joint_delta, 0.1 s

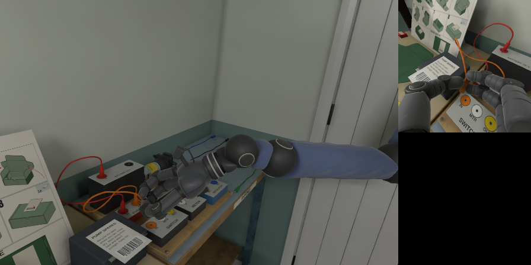R joints 16 4 -29 89 6 -47 101, 931 36 927, 81 21 -55, 26 -97 1, 3, tips 0 -13 157, 15 12 159, -15 12 160. Torso joints 933. Base. Camera 743 553 1304, 12 -94 -33, -98 -16 8

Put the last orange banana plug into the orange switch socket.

R489510502488487556509497t500506497i500496498m500493497 B500500500
